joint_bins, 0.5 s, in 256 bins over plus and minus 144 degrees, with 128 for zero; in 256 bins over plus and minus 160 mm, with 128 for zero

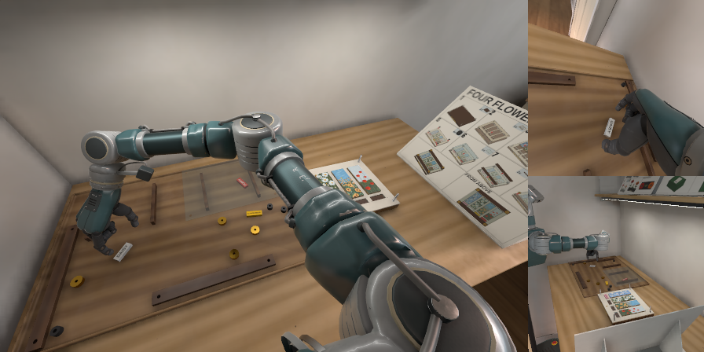R joints 85 18 -91 71 121 -74 -74, 528 72 84, -1 -1 -100, -52 86 0, 42, tips 15 8 124, 15 86 126, 6 44 74, -10 40 66, -21 39 60. Torso joints 637. Base. Head -38 46. Camera 118 -51 559, 54 -43 -72, -61 -79 0

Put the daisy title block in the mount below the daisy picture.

125 122 128 120 127 127 123 112 128 128 128 128 128 128 128 128 128 128 128 128 128 128 128 128 128 128 128 128 128
